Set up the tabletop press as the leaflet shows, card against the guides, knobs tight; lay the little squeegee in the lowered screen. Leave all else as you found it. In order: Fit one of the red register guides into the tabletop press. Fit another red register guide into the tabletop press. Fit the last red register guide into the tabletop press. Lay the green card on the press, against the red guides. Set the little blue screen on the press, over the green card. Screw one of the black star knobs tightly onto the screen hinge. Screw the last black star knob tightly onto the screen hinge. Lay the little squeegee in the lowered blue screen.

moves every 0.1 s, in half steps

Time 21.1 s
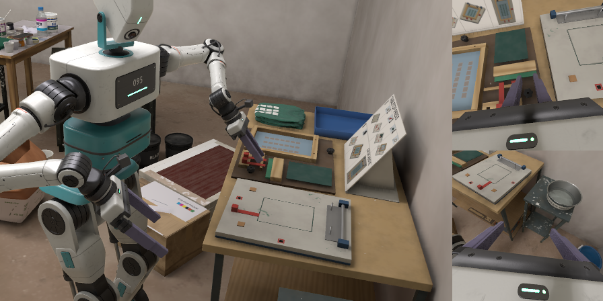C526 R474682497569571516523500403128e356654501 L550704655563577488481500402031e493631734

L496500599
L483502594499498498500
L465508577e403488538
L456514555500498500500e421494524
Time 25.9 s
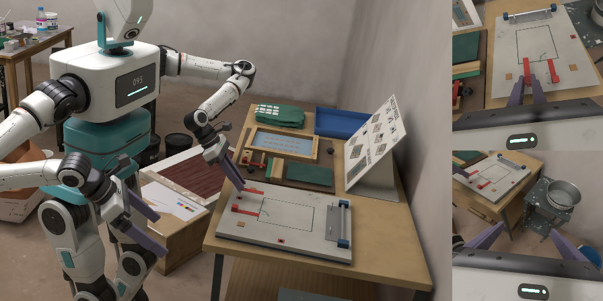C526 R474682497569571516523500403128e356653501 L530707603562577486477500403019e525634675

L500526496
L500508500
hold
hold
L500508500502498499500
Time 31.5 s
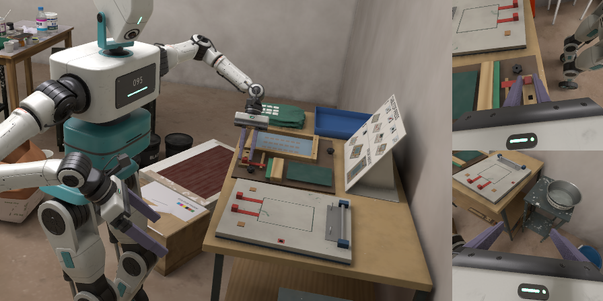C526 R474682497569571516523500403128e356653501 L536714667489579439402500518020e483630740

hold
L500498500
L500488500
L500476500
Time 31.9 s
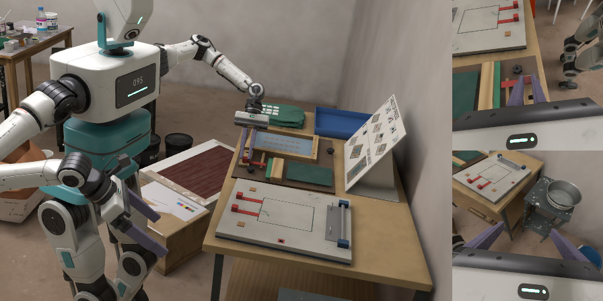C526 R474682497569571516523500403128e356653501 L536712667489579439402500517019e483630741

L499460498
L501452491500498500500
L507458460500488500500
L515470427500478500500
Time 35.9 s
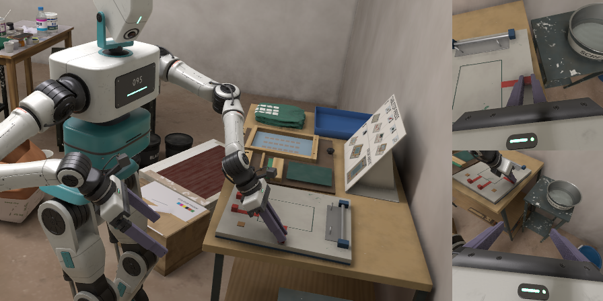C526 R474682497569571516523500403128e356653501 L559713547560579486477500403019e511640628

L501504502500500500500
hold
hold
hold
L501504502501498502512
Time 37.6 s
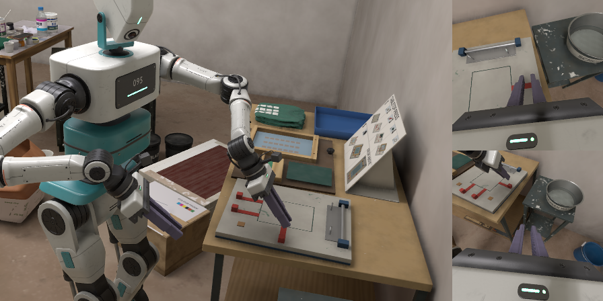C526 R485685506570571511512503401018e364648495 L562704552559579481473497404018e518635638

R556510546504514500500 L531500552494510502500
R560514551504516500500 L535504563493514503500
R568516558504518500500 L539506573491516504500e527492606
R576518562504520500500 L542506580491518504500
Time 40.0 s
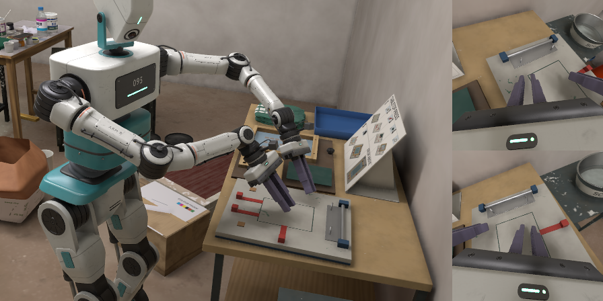C526 R566705574563574476442524423018e464657546 L588706602540575447442476422018e521633697

B501500502
B505500512
B511500527
R503502501 B518501542
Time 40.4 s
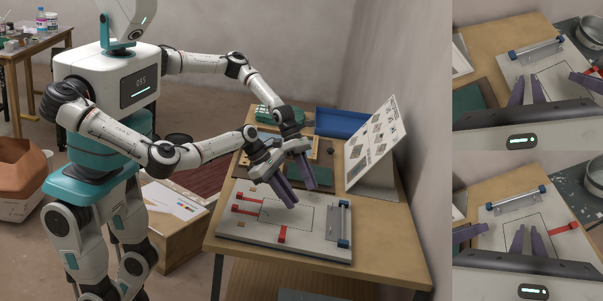C526 R572705582564574480446525419018e469657547 L592706611543575449446476419018e520633701

R503502503 L502502504 B524501553
B527501562
R501500502 B529502568
L500500500 B529502569
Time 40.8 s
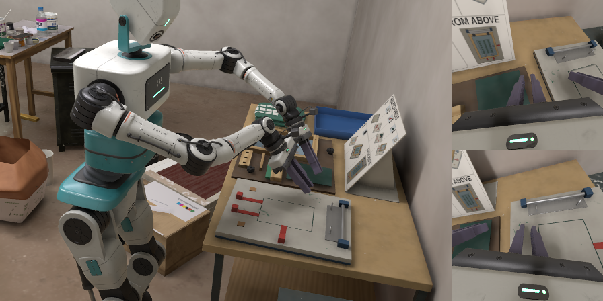C526 R588705610567574492463524410018e492657555 L602706642552575459463476410018e514633716

B528502566
B525502559
B521501550
B516500537
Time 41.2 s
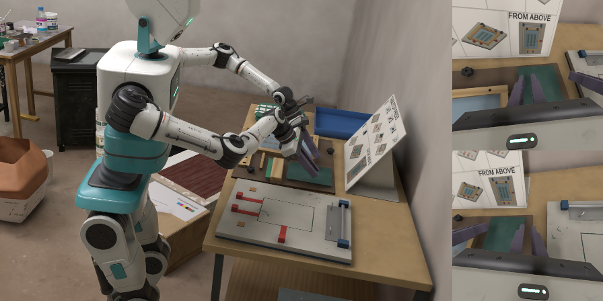C526 R598706637567574504479524405018e514657568 L606706672558575468479476405018e506633729

R499500498 L499498498 B509500522
R498500496 L500498496
R498498496500500500500 L500498496
hold
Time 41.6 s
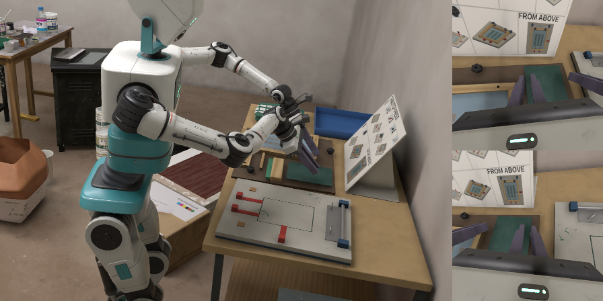C526 R598705640567574505481524405018e518657571 L606706675559575469481476405018e504633732

hold
hold
hold
hold
R501516502e501496502 L503516497
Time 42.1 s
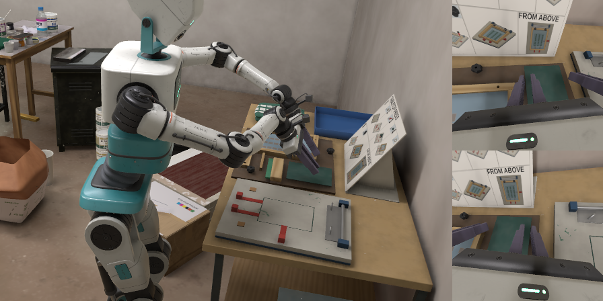C526 R598705640567574505481524405018e518657570 L606706675559575469481476405018e504633732

R503530501e503492503 L505530496
R503534501e503492503 L505536496499502498500
R503532501e502494504 L503532497
R500528500e502496504 L502530499
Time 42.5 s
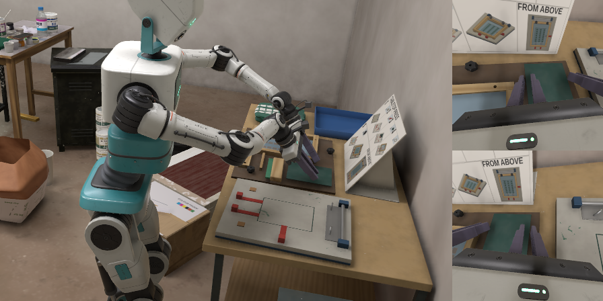C526 R599712641567574505481524405018e518655571 L607713674559574469480476405018e505637730

R500524500e500498504 L502526499
R500516504e501494508 L498516496
R499506509e502490510 L497504493
R502498510e503488512 L498500490
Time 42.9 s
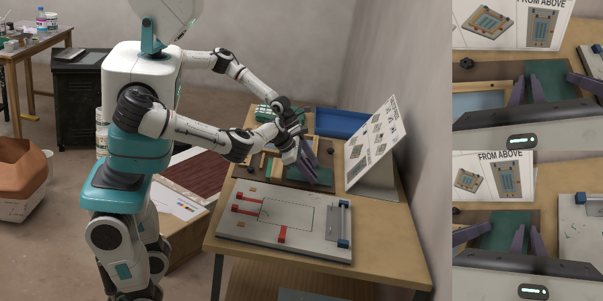C526 R599716642567574505481524405018e519654573 L607717673559574469480476405018e506638729

R503498507e500492511 L499498492
Re500494506
R499498503 L499496498
R498480501e508484499 L500480500
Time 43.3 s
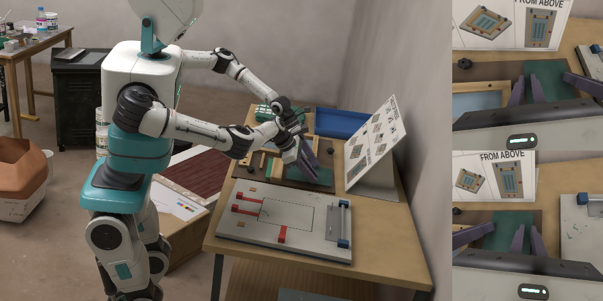C526 R599716643567574505481524405018e519652574 L606716672559574469480476405018e506638729

R498460496e513474490 L499460498
R492452480 L492452482
R484456461500502500500 L484456461
R476474436 L476474436
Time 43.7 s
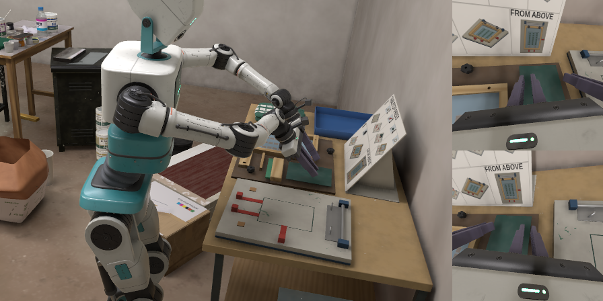C526 R597706638567574505480524405018e522647567 L605707668559574469480476405018e506634730

R468490418 L468490418
R465500411 L465498411
R462502410 L463500411500502500500e524502470
R462502410 L463500411
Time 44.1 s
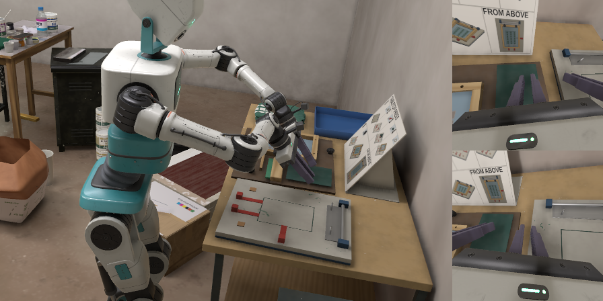C526 R590705620567574505480525405018e522647545 L597706649559574469479476405018e510635725

R464500409499502503500 L465498411
R465500411e476490412 L462500410
R463500411500502500500e470488413 L463500411
R462500410 L463500411
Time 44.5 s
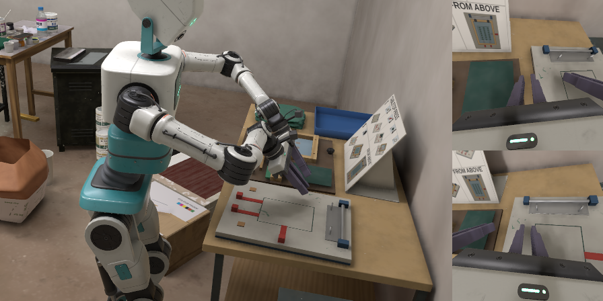C526 R582704600567574505479525405018e516646525 L589706629559574468479476405018e516638716

R462502410 L465498411500502500500e528508443
R465502411499502503500 L465498411e527506439
R466500413 L464500413e523512436
R465504417 L465504417e519512438
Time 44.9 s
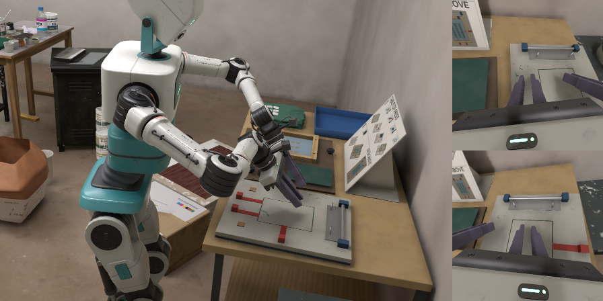C526 R574704580567574504479524405018e505644507 L581705609559574468479476405018e522640702

R469510426 L469508426498502501500
R480522452 L480520452
R491532478 L491532478500500500500
R498524494 L497524493
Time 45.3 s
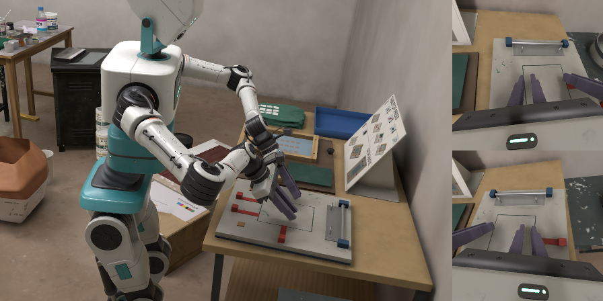C526 R569709569567574504479524405018e496644498 L577710598558574467478476405018e524644692

R499508498500502500500
R500500500 L500500500
hold
R503498503 L502500504
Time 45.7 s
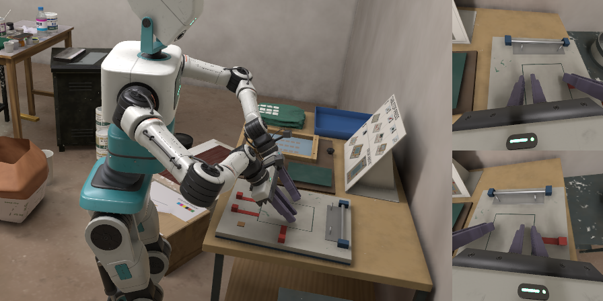C526 R569710569567574503478524406018e496645498 L577711598559574467478476405018e524645692

R510490518 L507492517
R516482539 L514484533
R527480565e551498550 L524480557
R535484583e563498569 L530480576
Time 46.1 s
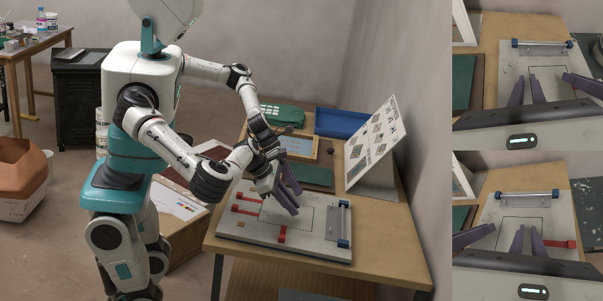C526 R573707577567574504478524406018e503645504 L580708605559574468478476405018e523642699

R539490594 L536486587
R540498596500498500500 L536498591e477480564
R543500597 L536500591e473482561
R543500597 L536500591500498500500e473484555
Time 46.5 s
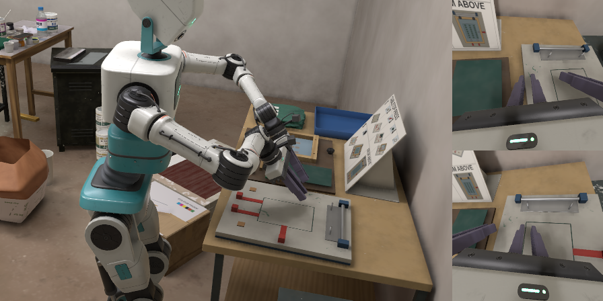C526 R582706598566575504478524405018e516647524 L587706625559574467478476406018e517638713

R541500598 L536500591
R541500598499498498500 L538500590
R541500598 L539500592
R542500595502498499500 L537500593e477482533
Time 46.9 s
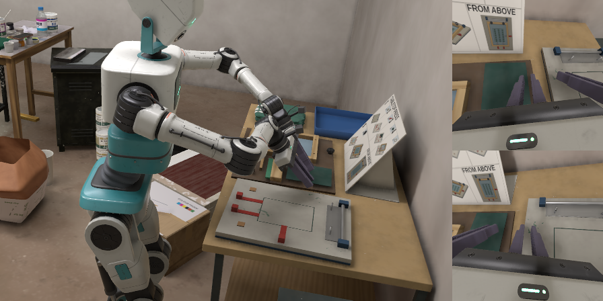C526 R591706620567575503479523405018e522648547 L596706645559574468479476405018e511636724

R537506584502498499500 L536500591500498500500
R532510571 L536500587
R524514557 L530506576
R520516542 L524510564
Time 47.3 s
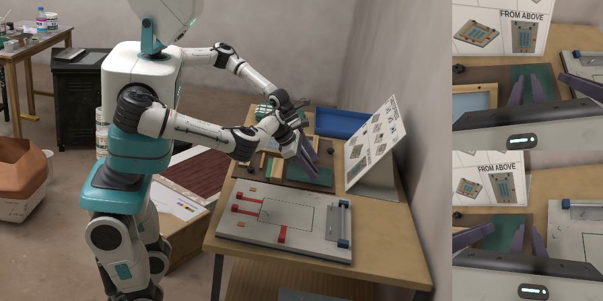C526 R597708636566575504479524405018e522649566 L603706664559574468480475405018e506633729

R511512521 L521516550
L516516539
L508510520
R502500499 L503502507
